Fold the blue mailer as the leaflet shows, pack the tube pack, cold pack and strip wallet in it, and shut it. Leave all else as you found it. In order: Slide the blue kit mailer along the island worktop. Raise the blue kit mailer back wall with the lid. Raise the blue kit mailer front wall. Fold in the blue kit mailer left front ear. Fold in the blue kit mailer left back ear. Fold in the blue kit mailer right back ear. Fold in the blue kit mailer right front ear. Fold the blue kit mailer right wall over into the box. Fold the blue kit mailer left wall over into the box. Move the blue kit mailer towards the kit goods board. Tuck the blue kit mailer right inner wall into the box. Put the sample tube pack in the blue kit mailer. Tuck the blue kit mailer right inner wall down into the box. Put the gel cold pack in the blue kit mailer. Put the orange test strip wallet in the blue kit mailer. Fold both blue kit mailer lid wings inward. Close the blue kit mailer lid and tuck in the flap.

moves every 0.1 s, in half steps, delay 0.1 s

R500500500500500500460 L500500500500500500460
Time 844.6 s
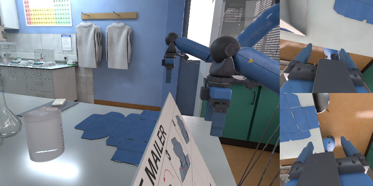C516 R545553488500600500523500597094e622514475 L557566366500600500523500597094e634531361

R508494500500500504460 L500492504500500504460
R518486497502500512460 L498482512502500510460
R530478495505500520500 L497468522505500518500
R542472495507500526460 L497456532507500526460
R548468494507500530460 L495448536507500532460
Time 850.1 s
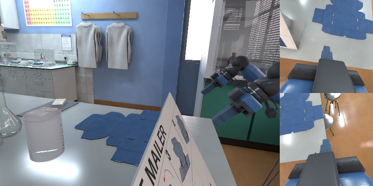C516 R589566466435574518527500596000e693565444 L563566374436574518527500596000e663565339

R500538500e500540500 L500538500e500540500
R500532500e496540500 L500532500e496540502
R500520500e492536502 L500520500e492536502
R500508500e494518500 L500508500e494518502
hold
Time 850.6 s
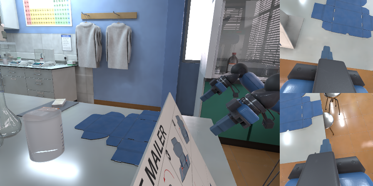C516 R589574466435574518527500596000e692576444 L563574374435574518527500596000e662576339

hold
hold
hold
R484502501 L484502501
R466504503 L466504503
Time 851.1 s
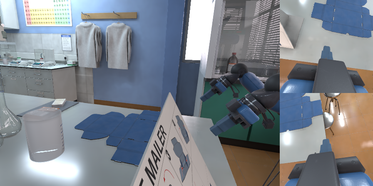C516 R587574466435574518527500596000e690576444 L562574374435574518527500596000e661576340

R438504506 L438504506
R416504507 L416504507
R404506507 L404506507
R400506507 L400506507
R402504507 L402504507
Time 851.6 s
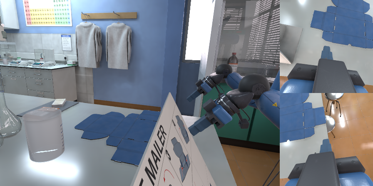C516 R565576468436574518527500596000e670574447 L540576377436574518527500596000e642574346

R402502507 L402504507
R402504507 L402504507
R402504507 L400504507
R402504507 L400504509
R400504507 L402504509
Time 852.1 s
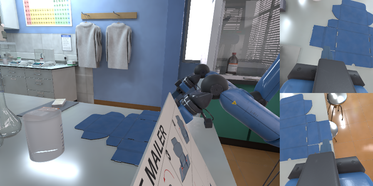C516 R540577470436574518527500596000e652568449 L515577379436574518527500596000e625569350

R400504507 L402504507
R402504507 L402504507500498500500
R402504507 L402504507
R404508507 L404508509
R418526507 L418528509
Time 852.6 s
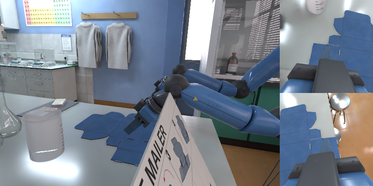C516 R513579473436574518527500596000e630554452 L488579381436575518526500596000e603555353

R436544506 L436546508
R460546505 L462546505
R482536505 L482532505
R496520502 L496518502
hold
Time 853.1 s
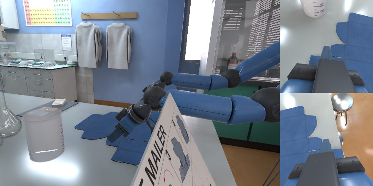C516 R500589475435574518527500596000e617540454 L475589383436575518526500596000e591542356

hold
hold
R500514500500498498500 L500512500
R498526500 L498526500
R498530502 L498532500
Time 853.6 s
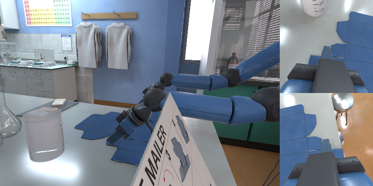C516 R500592475436575517526500597000e617539454 L475592383436575518526500596000e590542356

R500528502 L500530500500500502500
R502524500 L500524500
R502518500 L502518500
R500496500 L500500500500500500510
L498504500500500500505
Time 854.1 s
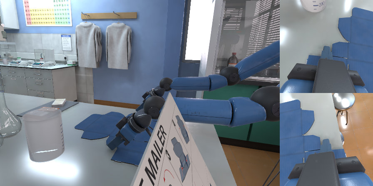C516 R500597475436575517526500597000e616538454 L475596383435574518526500596000e590541356

hold
hold
hold
hold
hold
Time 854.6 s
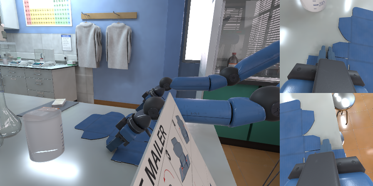C516 R500597475436575517526500597000e616538454 L475597383435574518526500596010e590541356

hold
hold
R510498498 L510498498
R520498493500502502500 L520496495500500498500
R530500493500502500500 L530498493
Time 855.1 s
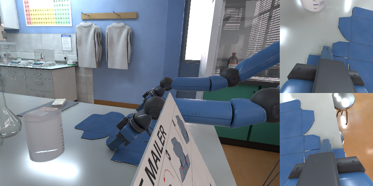C516 R501597474436575517526500596000e617540454 L476597383435574518526500596000e591542356

R538498493500500498500 L538498493500500498500
R550500492498500494500 L552502492498500494500
R560502492498500492500 L560502492498500492500
R564502492498500492500 L562502492498500492500
R564502492498500492500 L564502494498500492500
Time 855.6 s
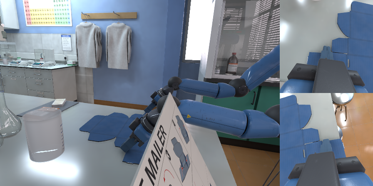C516 R516596472439578517527500596000e631555452 L491597380440578516526500596000e604556353

R564502492498500490500 L564502494498500492500
R564502492498500490500 L564502492498500492500
R564502492498500490500 L564502492498500492500
R564502492498500492500 L564502492498500490500
R564502492498500492500 L564502492498502490500
